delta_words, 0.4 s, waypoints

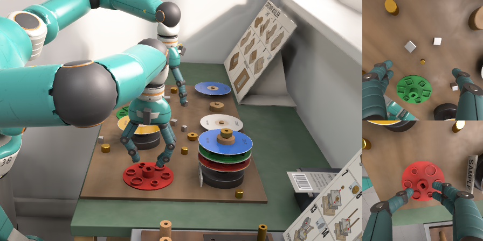R -48 507 876, 0 100 0, 100 0 -8, 37, tips 0 -28 145, 12 27 147, -12 27 147. L -23 506 1268, 0 100 0, 76 0 -65, 122, tips 0 70 146, 12 -69 147, -12 -69 147. Base. Camera 567, 2 43 90, 100 -5 0

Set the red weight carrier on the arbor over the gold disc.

R left 1 down 22 away 1 tipaway 0 close 1t500500501i500500500m500500500 L right 0 close 32t500486500i500520500m500520500 B500500500
